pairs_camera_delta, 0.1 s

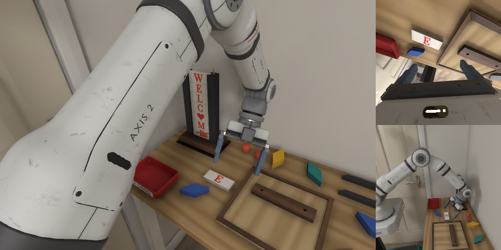R 140 115 605, -27 96 9, 95 28 -13, 110. Base. Camera 526, -8 -84 -54

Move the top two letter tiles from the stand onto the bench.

position x=-27 y=-1 z=+21 rotation rx=-11.3 ry=+12.9 rz=+5.3 | base forward=+0 left=+0 turn_left=+0.0
